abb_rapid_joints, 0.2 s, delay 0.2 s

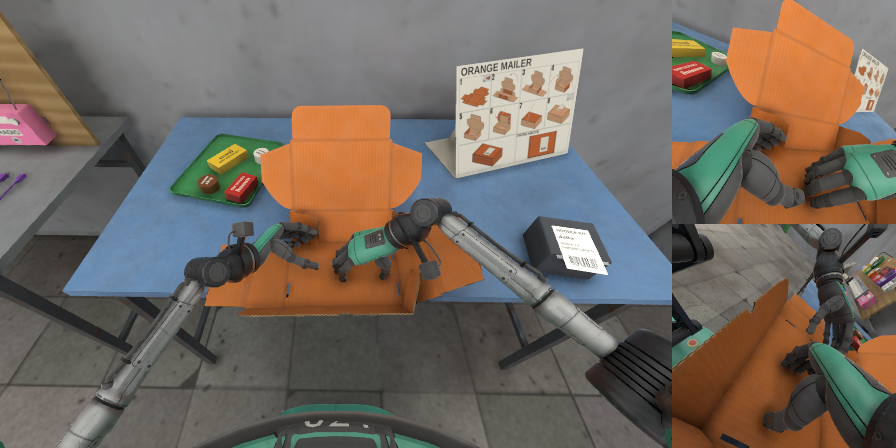R joints 29 31 -44 93 71 -70 -58, 408 -59 17, 0 1 -100, -2 100 1, 74, tips 15 1 124, 21 89 126, 4 92 125, -12 92 122, -28 94 108. L joints -2 23 -18 105 53 -37 37, 451 54 62, 5 -86 -51, -99 -12 10, 77, tips 15 0 124, 21 -92 126, 4 -93 125, -12 -93 122, -27 -92 108. Torso joints 325. Base. Head 0 48. Camera 98 0 576, 63 0 -77, 0 -100 0
T_ROB_R: MoveAbsJ [28.5,31.2,-43.7,93.3,70.9,-69.9,-57.9], vmax, fine, tool0;
T_ROB_R: g_MoveTo 74.4;
T_ROB_R: Set_thumb [15.4,1.0,124.1];
T_ROB_R: Set_index [20.8,89.0,125.6];
T_ROB_R: Set_middle [4.2,91.9,125.1];
T_ROB_R: Set_ring [-12.4,92.3,122.0];
T_ROB_R: Set_little [-27.6,93.6,107.6];
T_ROB_L: MoveAbsJ [-2.3,23.2,-17.6,105.2,53.4,-37.4,36.9], vmax, fine, tool0;
T_ROB_L: g_MoveTo 77.0;
T_ROB_L: Set_thumb [14.8,-0.3,124.5];
T_ROB_L: Set_index [21.3,-91.9,126.0];
T_ROB_L: Set_middle [4.2,-92.7,125.2];
T_ROB_L: Set_ring [-12.2,-93.5,121.6];
T_ROB_L: Set_little [-27.0,-91.5,108.3];
Set_torso [324.7];
Set_base [0.0,0.0,0.0];
Set_head [-0.1,47.9];

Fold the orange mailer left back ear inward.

T_ROB_R: MoveAbsJ [27.8,31.0,-43.6,91.7,71.8,-69.0,-59.8], vmax, fine, tool0;
T_ROB_R: g_MoveTo 71.6;
T_ROB_R: Set_thumb [15.4,4.5,124.7];
T_ROB_R: Set_index [21.0,90.5,125.6];
T_ROB_R: Set_middle [4.0,90.6,125.5];
T_ROB_R: Set_ring [-12.5,92.1,122.0];
T_ROB_R: Set_little [-27.7,93.8,107.7];
T_ROB_L: MoveAbsJ [-3.2,26.2,-17.5,107.5,56.1,-38.8,35.1], vmax, fine, tool0;
T_ROB_L: g_MoveTo 77.3;
T_ROB_L: Set_thumb [15.0,0.1,124.4];
T_ROB_L: Set_index [21.0,-92.7,125.8];
T_ROB_L: Set_middle [4.2,-93.7,125.2];
T_ROB_L: Set_ring [-12.3,-94.2,121.6];
T_ROB_L: Set_little [-27.9,-94.9,106.7];
Set_base [0.1,0.0,0.0];
Set_head [-0.1,47.8];
